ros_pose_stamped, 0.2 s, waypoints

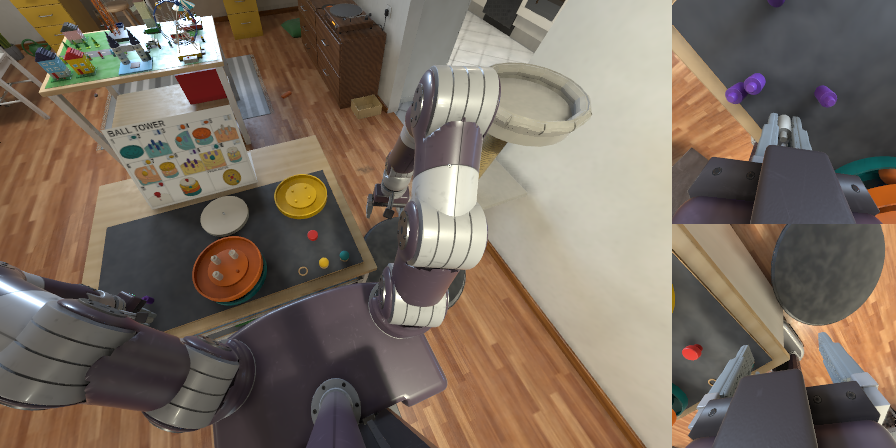R 345 -315 922, 0 0 -100, -41 -91 0, 94. L 307 466 818, 0 0 -100, 75 -67 0, 19. Base. Camera 5 -21 1572, 48 -18 -86, -34 -94 0
right_pose: {position: {x: 0.3452, y: -0.3147, z: 0.9218}, orientation: {x: 0.978, y: -0.208, z: -0.001, w: 0.001}}
right_gripper: {position: 0.0940}
left_pose: {position: {x: 0.3066, y: 0.4665, z: 0.8180}, orientation: {x: 0.913, y: 0.409, z: -0.002, w: 0.001}}
left_gripper: {position: 0.0190}
base: {forward: 0.0000, left: 0.0000, turn_left: 0.000}

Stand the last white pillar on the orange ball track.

right_pose: {position: {x: 0.3450, y: -0.3154, z: 0.9217}, orientation: {x: 0.978, y: -0.208, z: -0.001, w: 0.000}}
left_pose: {position: {x: 0.3168, y: 0.3889, z: 0.8653}, orientation: {x: 0.945, y: 0.326, z: -0.004, w: 0.002}}
left_gripper: {position: 0.0000}
base: {forward: 0.0004, left: -0.0004, turn_left: 0.000}
